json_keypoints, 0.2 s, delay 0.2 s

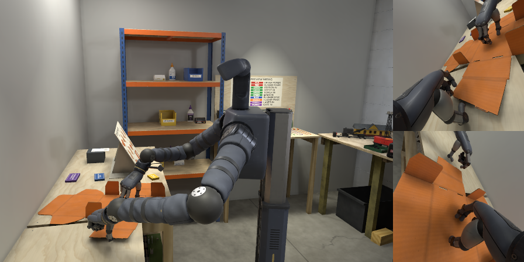R 527 -1 19, 11 -2 -99, 47 88 4, 46, tips 15 16 125, 24 77 126, 6 77 125, -10 40 66, -21 39 59. L 545 285 27, 21 -20 -96, -70 65 -29, 28, tips 18 -17 107, 16 -76 108, 6 -43 75, -10 -40 67, -21 -40 59. Base. Camera 144 1227 607, 7 -98 -20, -100 -7 1
{"right": {"points": [514.0, 0.8, 138.4, 511.8, -30.4, 17.9, 543.0, 27.7, 20.4], "thumb": [15.3, 15.8, 124.7], "index": [23.9, 76.9, 125.7], "middle": [6.3, 76.8, 125.1], "ring": [-9.6, 40.4, 66.0], "little": [-21.1, 38.7, 59.5]}, "left": {"points": [519.9, 308.9, 141.7, 528.1, 300.9, 19.8, 561.8, 269.7, 33.6], "thumb": [17.7, -16.9, 106.7], "index": [16.0, -76.4, 107.9], "middle": [6.4, -43.5, 74.5], "ring": [-9.8, -40.1, 66.6], "little": [-21.2, -39.5, 59.1]}, "base": [0.0, 0.0, 0.000]}

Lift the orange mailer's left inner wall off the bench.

{"right": {"points": [513.6, -2.7, 121.0, 514.7, -25.6, 0.4, 538.9, 19.2, 3.0], "thumb": [20.3, 19.1, 124.9], "index": [23.9, 76.7, 125.7], "middle": [6.3, 76.6, 125.0], "little": [-20.6, 38.8, 58.7]}, "left": {"points": [525.8, 297.1, 119.9, 529.7, 292.6, -2.4, 563.9, 260.8, 9.4], "thumb": [16.2, -17.1, 106.7], "index": [16.0, -76.4, 107.8], "middle": [6.4, -43.5, 74.6], "ring": [-9.9, -40.2, 66.7], "little": [-21.0, -39.6, 59.1]}}
